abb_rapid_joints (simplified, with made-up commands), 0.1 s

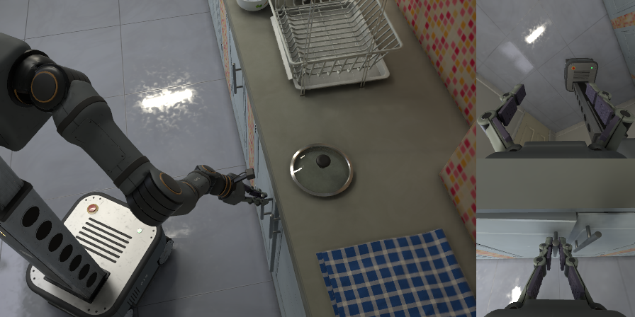R joints -54 62 100 -17 -47 -58, 267 -592 275, 40 -60 -69, -83 -56 0, 11. L joints -1 137 117 133 -70 20, 402 336 689, 0 0 -100, 0 -100 0, 106. Torso joints 688. Camera -321 -836 1477, 48 26 -84, 43 -90 -3
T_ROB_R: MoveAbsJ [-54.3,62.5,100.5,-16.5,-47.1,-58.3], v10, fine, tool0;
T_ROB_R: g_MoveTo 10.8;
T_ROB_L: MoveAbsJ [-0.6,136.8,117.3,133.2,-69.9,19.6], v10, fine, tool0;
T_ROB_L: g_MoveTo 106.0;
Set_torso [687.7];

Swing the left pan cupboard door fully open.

T_ROB_R: MoveAbsJ [-53.2,58.1,105.0,-14.4,-54.3,-60.7], v200, fine, tool0;
T_ROB_R: g_MoveTo 0.0;
T_ROB_L: MoveAbsJ [-0.6,136.6,117.3,133.1,-70.0,19.6], v10, fine, tool0;
